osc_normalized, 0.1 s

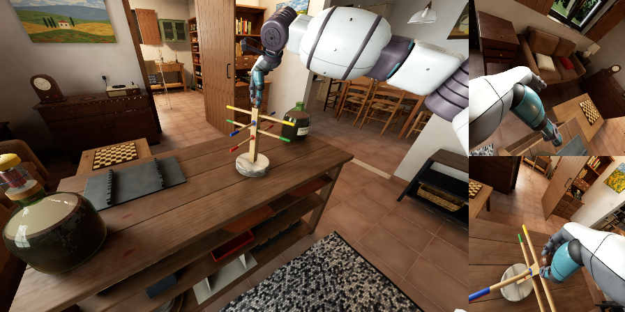R 831 -434 341, -1 1 -100, 93 -37 -1, 26, tips 22 35 153, 34 80 154, 8 82 154. L 649 531 359, 78 -36 -51, -23 -92 31, 119, tips 21 14 152, 30 -130 154, 6 -130 154. Base. Camera 244 -40 525, 75 -37 -55, -44 -90 0

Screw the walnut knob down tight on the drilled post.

[0.005, -0.001, -0.004, -0.002, 0.004, -0.295, 0.82, 0.000, -0.011, 0.000, 0.000, 0.000, 0.000, 0.000, 0.000, 0.000, 0.000, 0.000, 0.000, 0.000, 0.000, 0.000, -1.00, 0.000, 0.000, 0.000, 0.000, 0.000, 0.000, 0.000, 0.000, 0.000, 0.000, 0.000, 0.000]
